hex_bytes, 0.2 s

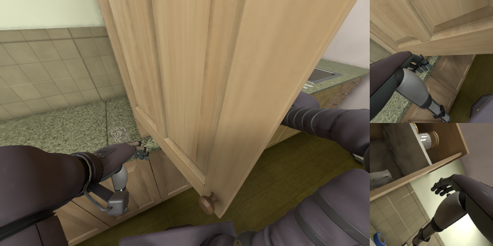R 343 247 643, -14 27 95, -47 -87 17, 114, tips 15 -25 137, 21 109 141, 3 109 141, -12 110 136, -28 107 120. L -131 341 169, 6 100 7, -14 8 -99, 114, tips 15 24 137, 21 -109 141, 4 -109 140, -13 -110 136, -28 -111 118. Camera 1423, 0 65 76, 100 0 0

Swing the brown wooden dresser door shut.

7DF7EE7FE80080080000080080080080080080080080080080080080080080080081581980D800800800000800800800800800800800800800800800800800800800
